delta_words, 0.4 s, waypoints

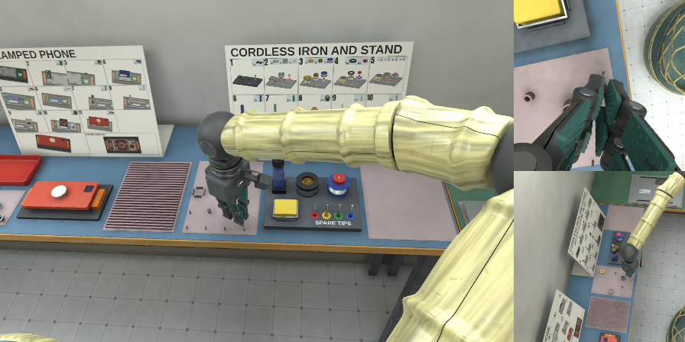R -99 695 505, -1 100 -1, -55 -1 -84, 5. Camera 755, -5 74 67, 100 7 0

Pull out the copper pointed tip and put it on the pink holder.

R right 4 down 14 near 2 tipaway 0 close 5
